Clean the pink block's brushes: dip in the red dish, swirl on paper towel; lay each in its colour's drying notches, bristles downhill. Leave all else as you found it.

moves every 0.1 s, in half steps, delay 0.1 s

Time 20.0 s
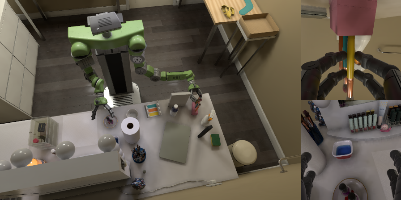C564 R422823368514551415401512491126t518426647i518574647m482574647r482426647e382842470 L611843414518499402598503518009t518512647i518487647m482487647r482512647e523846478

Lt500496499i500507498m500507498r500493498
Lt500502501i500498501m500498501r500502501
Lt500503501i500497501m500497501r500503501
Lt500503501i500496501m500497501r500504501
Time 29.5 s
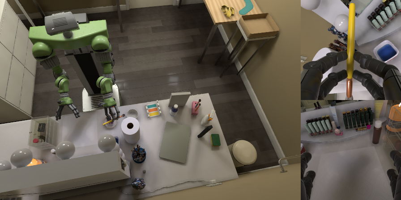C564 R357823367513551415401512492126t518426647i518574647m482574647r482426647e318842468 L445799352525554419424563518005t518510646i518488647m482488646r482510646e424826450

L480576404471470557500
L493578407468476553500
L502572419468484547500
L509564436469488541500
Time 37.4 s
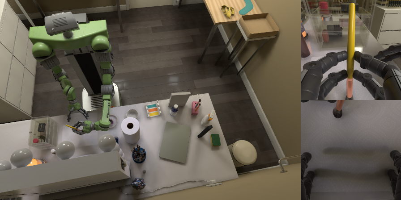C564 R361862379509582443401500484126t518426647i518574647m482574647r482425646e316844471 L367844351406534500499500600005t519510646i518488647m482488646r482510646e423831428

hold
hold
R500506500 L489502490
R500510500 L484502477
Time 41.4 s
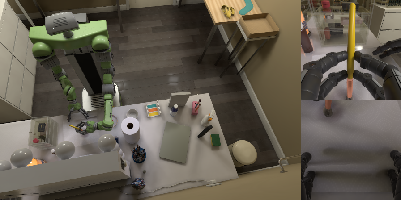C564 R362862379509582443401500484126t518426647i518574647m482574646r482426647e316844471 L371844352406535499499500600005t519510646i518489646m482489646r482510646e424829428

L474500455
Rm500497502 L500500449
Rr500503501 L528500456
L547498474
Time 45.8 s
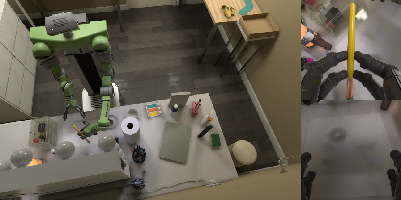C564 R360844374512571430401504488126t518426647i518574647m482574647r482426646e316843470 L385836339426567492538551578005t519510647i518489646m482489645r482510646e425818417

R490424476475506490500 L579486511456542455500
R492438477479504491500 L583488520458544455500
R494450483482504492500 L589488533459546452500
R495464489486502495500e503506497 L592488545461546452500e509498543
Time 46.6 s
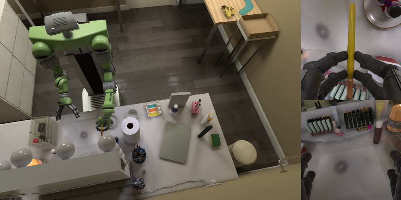C564 R357823367514551415401512491126t518426647i518574647m482574647r482426646e319844467 L423832351470592475595531501005t519510647i518489646m482489645r482510646e430818429

L606496579482546459500
L608500576485544465500
L611504573490542467500
L614506568494540468500
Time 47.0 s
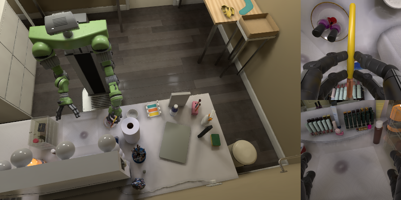C564 R358823367514551415401512491126t518426647i518574647m482574647r482426646e319844467 L445831366487593467594501466005t519510647i518489646m482489645r482510646e433820444

L617508564497538470500
L617510557499538471500
L620514550503536472500
L623514546508536473500
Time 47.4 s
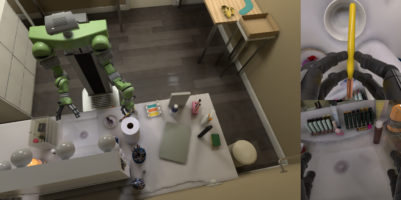C564 R358823367514551415401512491126t518426647i518574647m482574647r482426646e319844467 L470832379497594465578480441005t519510647i518489646m482489645r482510646e438822451

L624518541512536474500
L624520535516536475500e556492484
L624524527525538475500m501531482r501468481e557484473
L618524518531538476500e557480465
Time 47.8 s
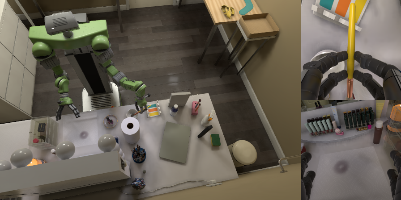C564 R358823367514551415401512491126t518426647i518574647m482574647r482426646e319844467 L496836387505596472556474421005t519510647i518489646m482489645r482510646e449820449

L593522510535534477500e544480460
L565520504538530480500e529482460
L533512502533522484500
L512508499526514487500
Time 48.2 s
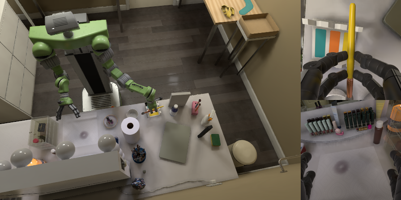C564 R358823367514551415401512491126t518426647i518574647m482574647r482426646e319844467 L517841390515599494530490405005t519510647i518489646m482489646r482510646e458815441

L500502500515506492500
hold
hold
L498500500
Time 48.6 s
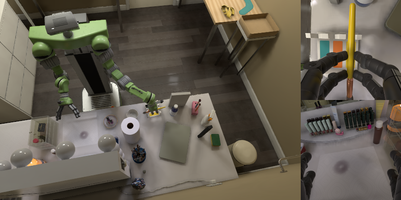C564 R358823367514551415401512491126t518426647i518574647m482574647r482426646e319844467 L519842390520598505524500403005t519510647i518489646m482489646r482510646e459815437

hold
L498502500
L498518500e499510502
L500536500e497520505
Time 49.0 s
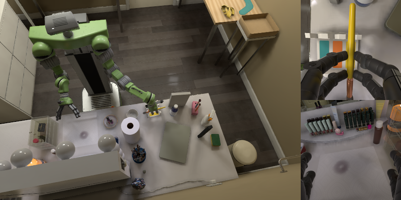C564 R358823367514551415401512491126t518426647i518574647m482574647r482426646e319844467 L519843390520598505524500403005t519510647i518489646m482489646r482510646e459815437

L500544502
L499542502
L499534502
L498524500
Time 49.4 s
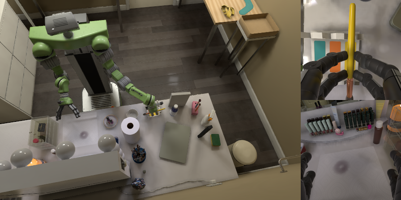C564 R358823367514551415401512491126t518426647i518574647m482574647r482426646e320844467 L519851390520598505524500403005t519510647i518489646m482489646r482510646e458820438

L498512500
L497506503t500483492i501527486m501524488r501475487
Lt500494498i500510497m500509497r500491497
Lt500501500i500499500m500499500r500501500
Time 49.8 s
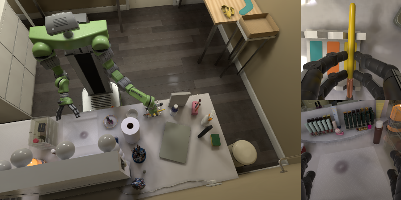C564 R358823367514551415401512491126t518426647i518574647m482574647r482426646e320844467 L519855390520598505524500403005t519510647i518489646m482489646r482510646e457823439

L498498500t500501500
Lt500502499i500499499m500499499r500501499
Lt500502499i500499499m500499499r500502499
Lt500503500i500498500m500498500r500503500
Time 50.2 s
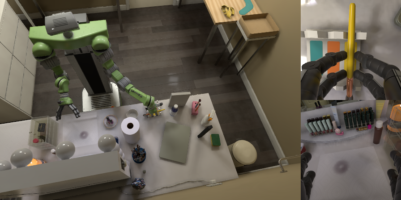C564 R358823367514551415401512491126t518426647i518574647m482574647r482426646e320844467 L519855390520598505524500403010t519513647i518486647m482486646r482512647e457823439

Lt500502500i500498500m500498500
hold
Lt500501500
Lm500501500r500501500
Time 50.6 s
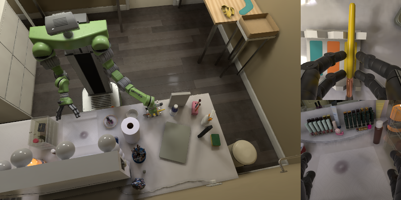C564 R358823367514551415401512491126t518426647i518574647m482574647r482426646e320844467 L519855390520598505524500403015t519515647i518485647m482484646r482515646e457823439

Lm500500501
hold
hold
hold
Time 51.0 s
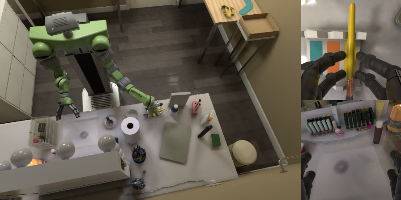C564 R358823367514551415401512491126t518426647i518574647m482574647r482426646e320844467 L519855390520598505524500403015t519516647i518484647m482484647r482515646e457823439

hold
L497496503
hold
hold
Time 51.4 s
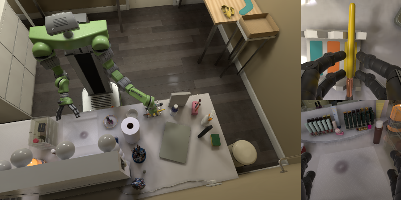C564 R358823367514551415401512491126t518426647i518574647m482574647r482426646e320844467 L519855390520598505524500403015t519516647i518484647m482484647r482516647e457823439

hold
L500490500t500501500i500499500m500499500r500501500
L498480500
L498466500
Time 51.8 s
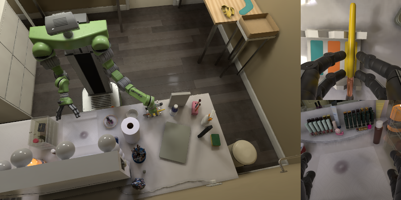C564 R358823367514551415401512491126t518426647i518574647m482574647r482426646e320844467 L519855390520598505524500403016t519516647i518484647m482484647r482516647e457823439

L499456502r500501500
L499444502
L499440502499498502500t500501500i500499500m500499500r500502500
L500452508488492509500r500501500
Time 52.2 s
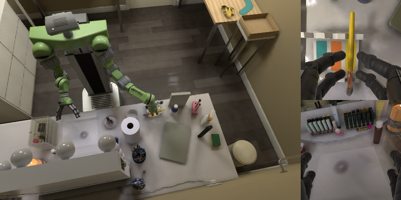C564 R358823367514551415401512491126t518426647i518574647m482574647r482426646e320844467 L519846390520598505524500403017t519517647i518483647m482483647r482517647e458817438

L505470519473482517500i500499500
L510480539462474528500
R499498502 L515480560457470533500
L521480577452470539500
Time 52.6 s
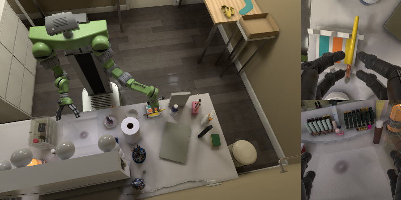C564 R358823366514552415401512491126t518426647i518574647m482574647r482426646e320844467 L520839393509599491535488407019t519518647i518482647m482482647r482518647e461810444

L528480588451470541500
L535480592449468544500
L537484590450470546500
L541484582452470547500
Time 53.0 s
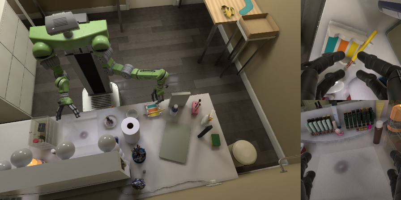C564 R358823367514551415401512491126t518426647i518574647m482574647r482426646e320844467 L525835409488589457560472425019t519518647i518482647m482482647r482518647e465807461

L544486578452472547500e545494565
L544488569452470547500e548512560
Re495496503 L545490563452470547500e545526557
Re495490505 L541490558453472545500e538532552
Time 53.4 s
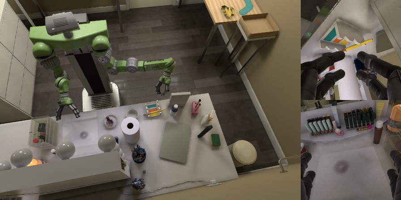C564 R358823367514551415401512491126t518426647i518574647m482574647r482426646e320844466 L534832424474562426583475450019t519518647i518482647m482482647r482518647e474806475

L538492554455474542500
L530496546458476537500
L522496538464478530500
L513498528472484521500
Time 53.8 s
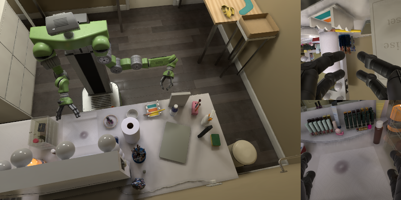C564 R358823367514551415401512491126t518426647i518574647m482574647r482426646e319843467 L543829435476526407596491473019t519518647i518482647m482482647r482518647e481810485

L507498521479488516500
L502498510488494509500
hold
hold
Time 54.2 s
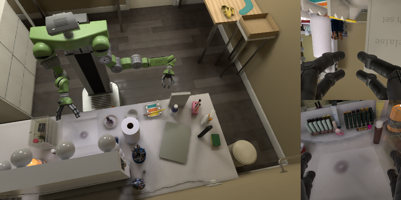C564 R358823367514551415401512491126t518426647i518574647m482574647r482426646e319843467 L545828439482509402598500482019t519518647i518482647m482482647r482518647e481813488

L498498500
hold
B501506500
B503515500
B505527500
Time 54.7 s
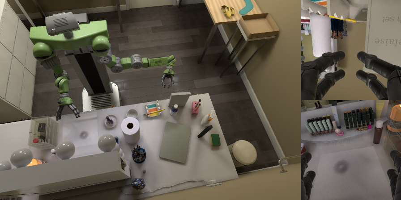C564 R358823367514551415401512491126t518426647i518574647m482574647r482426646e320843467 L545828439482509402598500482019t519518647i518482647m482482647r482518647e482813488

B506537501
B507547501
B509553501
B510557501
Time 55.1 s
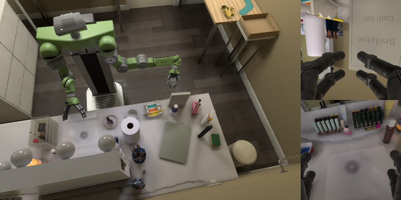C564 R373823367515551415401512490126t518426647i518574647m482574647r482426646e334843467 L560828440483509402598500483019t519518647i518482647m482482647r482518647e496813488

B510559502
B510559501
B510556501
B509550501
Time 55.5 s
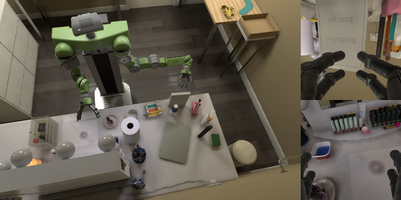C564 R398823367515551416401512490126t518426647i518574647m482574647r482426646e359843467 L585828441483509402599500483019t519518647i518482647m482482647r482518647e521812489

B507543501
B506534501
B504524501
B502513500
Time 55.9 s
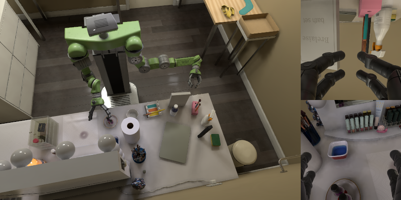C564 R418823367515551416401512490126t518426647i518574647m482574647r482426646e378843467 L605829441483509402599500483019t519518647i518482647m482482647r482518647e539813489

hold
hold
hold
hold
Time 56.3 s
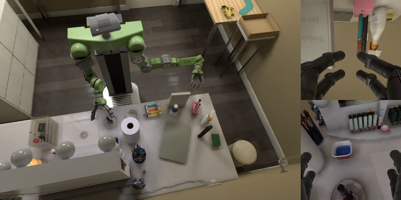C564 R420823367515551416401512490126t518426647i518574647m482574647r482426646e381843467 L607828441483509402599500483019t519518647i518482647m482482647r482518647e542813489

hold
hold
hold
hold
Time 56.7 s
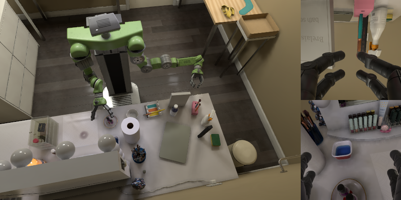C564 R421823367515551416401512490126t518426647i518574647m482574647r482426646e381843467 L608829441483509402599500483019t519518647i518482647m482482647r482518647e543812489

Re500498500 L503508487e505514495
L509520471
L513532453
L517538444
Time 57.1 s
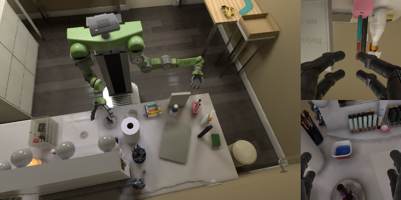C564 R420823367515551416401512490126t518426647i518574647m482574647r482426646e381843467 L608831438483509402599500483019t519518647i518482647m482482647r482518647e544815488

L516542440
L512538441
L506530451
L503522464
